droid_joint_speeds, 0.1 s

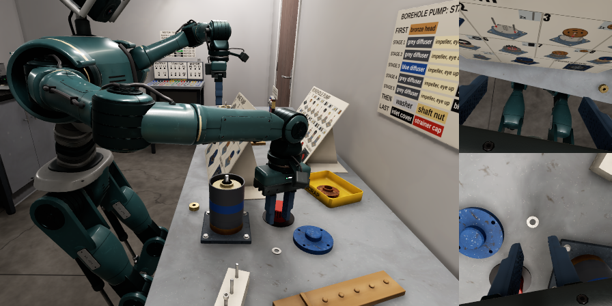R joints 85 47 -93 74 -91 83 -85, 545 -325 98, -2 0 -100, -92 -38 1, 31. L joints 116 33 -99 107 -68 89 -108, 404 101 280, 0 0 -100, 0 -100 0, 110. Torso joints 414. Base. Camera 425 -850 457, 2 93 -37, 100 -1 1

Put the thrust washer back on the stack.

[-0.32, -0.13, -0.05, -0.28, -0.09, -0.34, -0.12, 0.72, 0.00, 0.00, 0.00, 0.00, 0.00, 0.00, 0.00, 0.00, 0.000, 0.000, 0.000, 0.00]
